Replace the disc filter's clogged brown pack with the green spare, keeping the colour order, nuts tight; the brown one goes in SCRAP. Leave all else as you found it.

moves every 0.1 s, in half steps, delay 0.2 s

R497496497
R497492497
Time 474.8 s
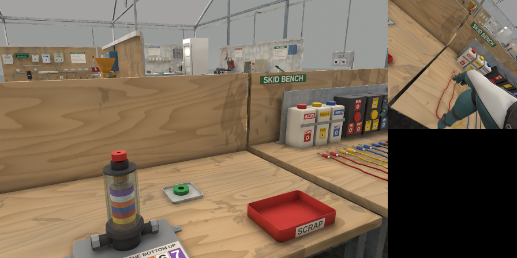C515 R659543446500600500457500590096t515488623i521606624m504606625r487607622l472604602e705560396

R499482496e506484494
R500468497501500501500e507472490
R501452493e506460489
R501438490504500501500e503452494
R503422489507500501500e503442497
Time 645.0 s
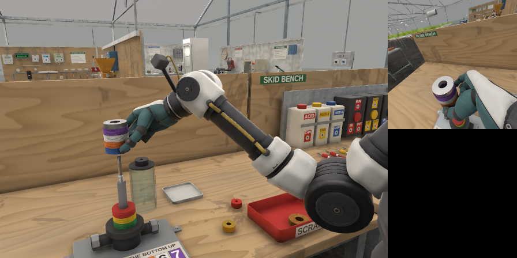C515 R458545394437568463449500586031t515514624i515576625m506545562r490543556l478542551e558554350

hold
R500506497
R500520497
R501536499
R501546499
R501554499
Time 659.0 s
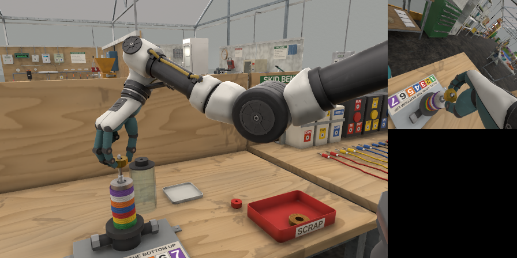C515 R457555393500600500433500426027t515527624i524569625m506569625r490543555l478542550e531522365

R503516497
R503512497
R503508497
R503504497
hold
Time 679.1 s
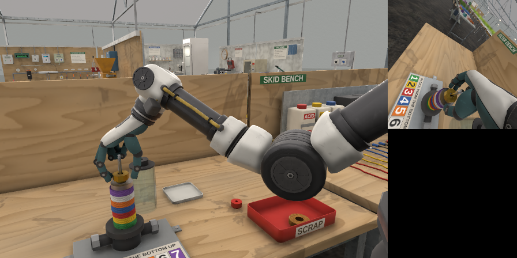C515 R457563393500600501404501472041t515519624i524575625m506575625r490540566l479539559e538537358

R501494499500432500500t500504500i500495500m500495500
R503494497500454500500i499500500m500496500
R504496496500488500500t500499500i500499500m500499500
R503496497500520500500t501509498i499495499m500496498r500500499l500500499
R504498496500550500500t502519495i499490498m500491497r500500497l501500497
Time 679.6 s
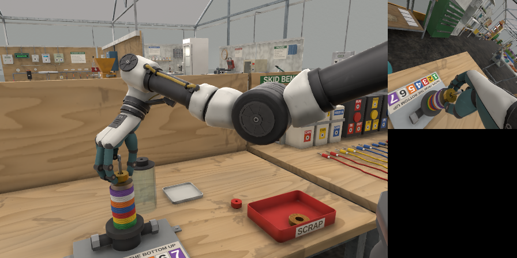C515 R457563393500600500438500421030t515524624i524570626m506569626r490540566l479539560e530521364

R503496497500570500500t502520494m500491496
R501496496500586500500t502520494i499489497m499489496r500500497l501501497
R501496496500600500500t503521494i499488497m499488496r500500497l501500497
R501496496500610500500t503522494i498487497m499487496r500500497l500500498
R501496496500614500500t504525492i498486496m500486495r500500497l500500498
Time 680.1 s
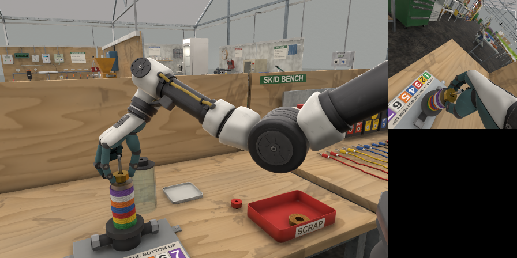C515 R457563393500600500409500458028t514526624i524569625m506568625r490540563l479539556e538535359

R501496496501616499500t504524492i498487496m500487495r500500497l500500498
R501496496501614499500t503522494i499488497m500488496l500501498
R500496494501614499500t503520494i498489497m499489496r500501498
R499496496501612499500t503519494i498490497m499490496l500501499
R499496496501610499500t502516496i498491498m500491497l500501499
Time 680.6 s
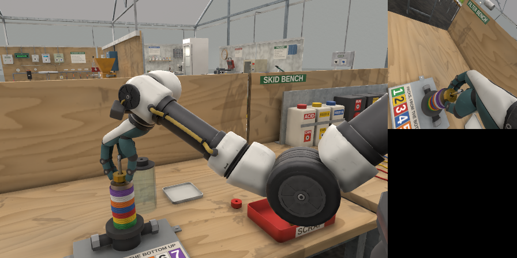C515 R457563393499600499423500564027t515526624i524568625m507568625r491540558l479540552e536544335

R499496496501608499500t502515496r499501499
R499496496501604499500t502517496m500491497l500501499
R500496497500598500500r499501499
R500496497500586500500t502512497i499494498m500494498
R500496497500566500500t501503499i500498499m500498499
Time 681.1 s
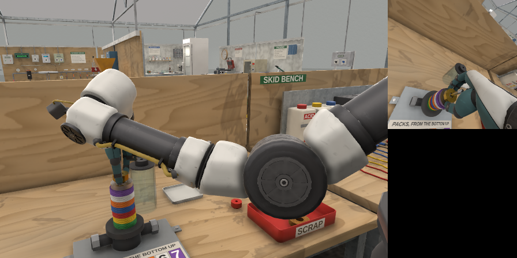C515 R457563392500600500510500600028t515525624i523568626m506568625r490541557l478541551e523531333

R500496497500540500500t500499500i500502500m500501500r500499501l500499501
R500496497499506501500t500497500i500504500m500503500
R501496496500474500500t501495500i500506500m500505500
R503496497500442500500t501494500i500505500m500506500r501499502l500500503
R503496497500420500500t500496500m500504500r500500506l501499503
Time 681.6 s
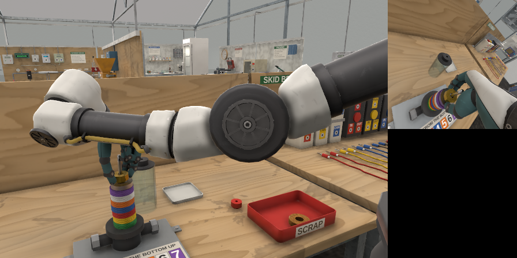C515 R456563393500600500544500590033t514523624i524571625m506571626r490541557l478541552e519523335

R504496499500406500500t500499500r500500504l501498504
R504498499500398500500r500500503l501498503
R504496499501394501500r500500502l501499503
R503496497503390500500r500500502
R501496499503390500500r500500502l500500502
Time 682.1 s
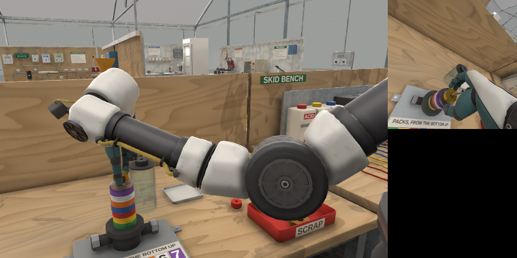C515 R457563392500600499477501597042t515518624i524575625m506576626r490540562l479539556e530538332

R501496499500388500500r500500502
R501496499500384500500r500500502
R501496499500382500500l500501501
R500496500500384500500
R500496500499386499500t500502500i500498500m500497500
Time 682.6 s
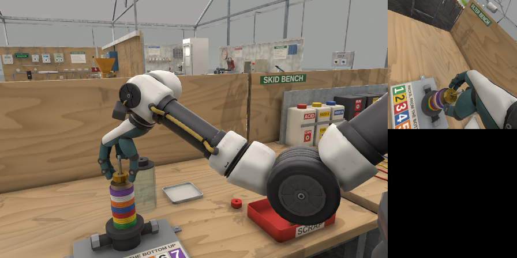C515 R457563393500600501402500522042t515519624i524575625m506576626r490540566l479538559e540544348

R501496499499394499500t500505500i500495500m500494500
R501494499497402500500
R503494497497420500500t500504500i500495500m500494500
R503494497500442500500t500503500i500495500
R503496497500464500500t500503500i500499500m500499499
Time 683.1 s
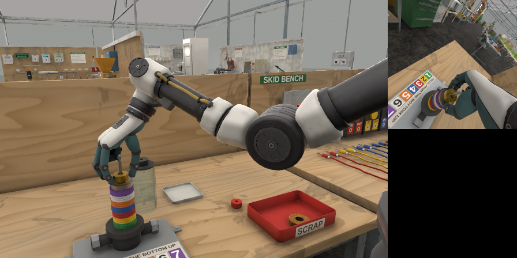C515 R457563393500600500426500433032t515523624i524571625m506570626r490540566l478539560e532525363

Ri500497499m500497498
Rt500512497i499494498m500493497r500500498l501500498
Rt501519495i499490498m499489497r500500497
R503496497t501518495i499490498r500500497l501500497
Rt501518495i499490498m500488497r500500497
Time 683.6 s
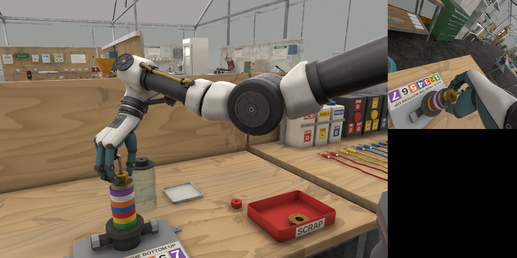C515 R457563393500600500442500419028t515526624i524569625m506569625r490540565l479539559e529518365

Rt501520494i498489497m500488496r500500497l500500498
R501496499500508500500t501516496i498492498m500490497r500500497l500500498
R503496497500522500500t501515496i499493498m500491497r500500497l500500498
R503496497503546500500r500500497l500501498
R503496497501568499500t501516496i499492498m500490497l500501498
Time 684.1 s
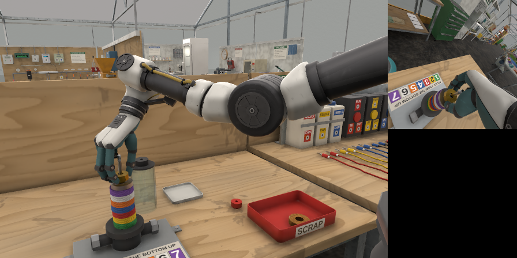C515 R457563393500600500440500420027t515526624i524568625m506568626r490540561l479539555e529519364

R503496497500586500500t501518495i498491498m499489496r500501498l500501498
R503496497500600500500t501517495l500501498
R503496497501612501500
R501496496500614500500t501516496r499501499l500501499
R501496496500616500500
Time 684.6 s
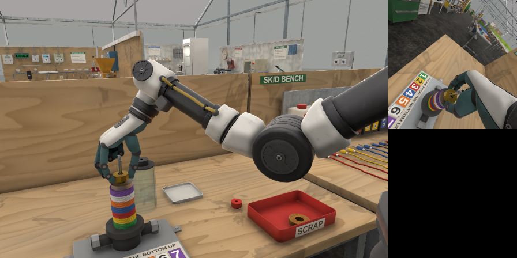C515 R457563393500600500402500481027t515526624i524568625m506568626r490541557l478541552e540541353

R501496496501614499500
R501496496501614499500t501515496i499492498m500490497r500502499
R501496496501612499500
R501496496501610499500t501514496m500491497
R501498496500610497500
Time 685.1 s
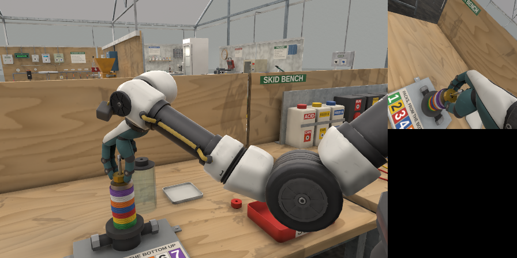C515 R457563393499600499427500568027t515526624i524568625m506568626r490542556l478542551e537545336

R500496497500608497500i499493498
R500496497501600499500t500513497m500492497
R499496496500590500500t500512497i499494499m500493498
R501496496500570500500t500505499i499498500m500497499
R501496496500548500500t501499500i500501500m500501500
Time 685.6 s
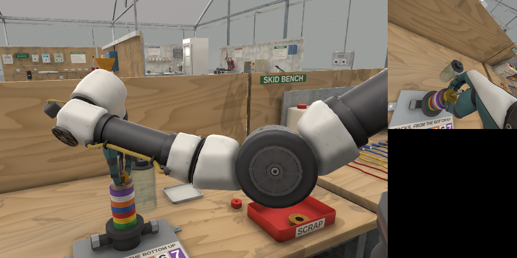C515 R456563393500600500522500597027t515525624i524568625m506568625r490543556l478542551e521527334

R501496496500512500500t501497500i500503500m500503500
R501496496499480501500t501495500i500505500m500505500
R501498496499448501500t500494500i500507500m500506500r500499502l500500502
R503496497500426500500t500496500i500504500m500504500r500498506l500499504
R503496497500408500500r500499504
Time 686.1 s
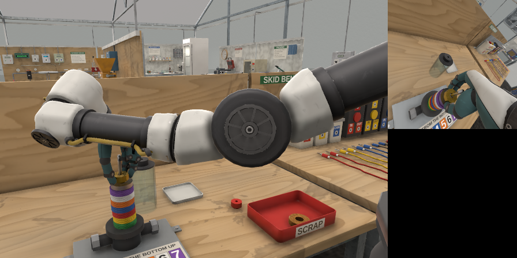C515 R456563392500600500542500591034t515522624i524571626m506572626r490543556l478542551e519523336

R503496497500398500500r500497504l501498505
R504496499503392500500r500498504
R503496500503390500500l500500502
R503496500501390501500l500500502
R501496499500388500500r500501502
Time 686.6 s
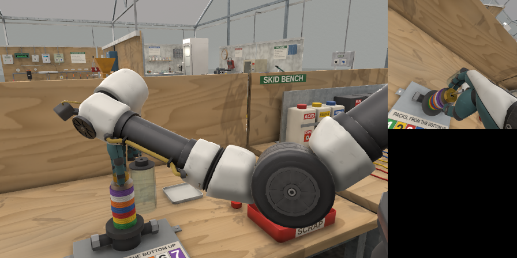C515 R457563392500600500453500588042t515518624i524575626m506576626r490539563l479539558e534543333

R501496499500388500500
R501496499500386500500
R501496499500386500500
R501496499499384499500
R500496500497390500500t500505501i499494500m500494500
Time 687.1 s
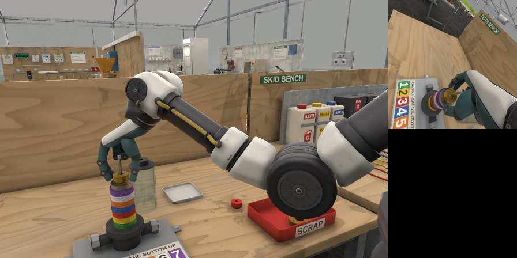C515 R457563393500600501400500506042t515518624i524575626m506576626r490540566l478540559e540542352

R501494499497402500500
R501494499500416500500t500505500i500494500m500494500
R501494499500438500500i500498500m500498500
R503496497500464500500t500507498i500496499m500497499
R504496496500500500500t501515496i499491498m500493497r500500497l501500498
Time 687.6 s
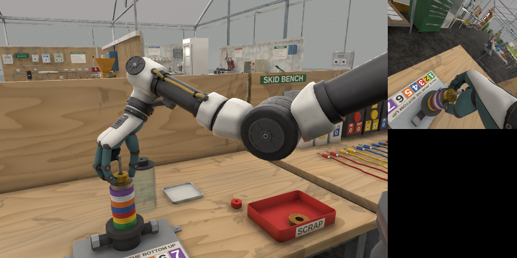C515 R457563393500600501428500431032t515523625i524570626m506570626r490540566l478540559e533526363

R504496496500534500500t502523493i499487496m499489495
R504496496500564500500t502523493m499489496r500500497l501500497
R504496496500584500500t504525492i498486496m500488496r500500497
R503496494500598500500t506525492l500500498
R503496494500610500500t506524492r500500497l500500498
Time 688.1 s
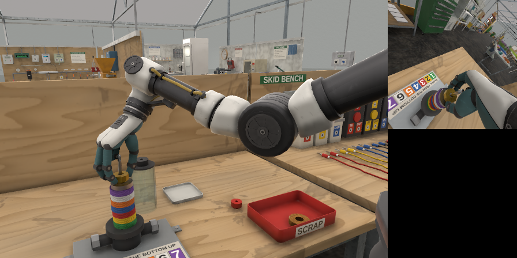C515 R457563393500600500418500443026t513527624i525568625m506568625r490540562l479540556e537534360

R503496494500616500500t507522493i498487497m499489496l500501498
R500496494500616500500t507519494i498488497m499490497r500501497l500501498
R500496494500616500500t506517495i498488497m500491497l500501498
R500496494501616499500t505516495i498489497m500492497r500501498l500501498
R499496493501614499500t504514496i498490497m500493498l500501498
